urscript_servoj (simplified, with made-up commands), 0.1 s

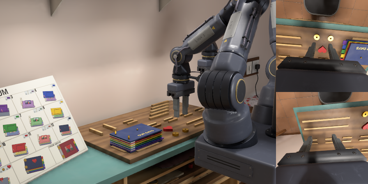R joints 2 19 9 114 -29 53 24, 398 -209 159, 0 0 -100, -1 100 0, 63. L joints -80 63 -67 115 50 53 -12, 356 26 102, 0 0 -100, -1 100 0, 40. Torso joints 580. Base. Camera -524 1078 519, 71 -67 -24, -69 -73 -2
right: servoj([0.0371, 0.3333, 0.1576, 1.9875, -0.5016, 0.9319, 0.4273])
right: rq_move(109)
left: servoj([-1.3947, 1.1080, -1.1659, 2.0148, 0.8725, 0.9220, -0.2071])
left: rq_move(163)
set_torso([0.580])
set_base([0.000, 0.000, 0.0000])

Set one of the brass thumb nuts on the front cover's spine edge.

left: servoj([-1.4007, 1.1616, -1.1070, 2.0043, 0.9384, 0.8933, -0.1913])
set_base([0.000, 0.000, -0.0002])
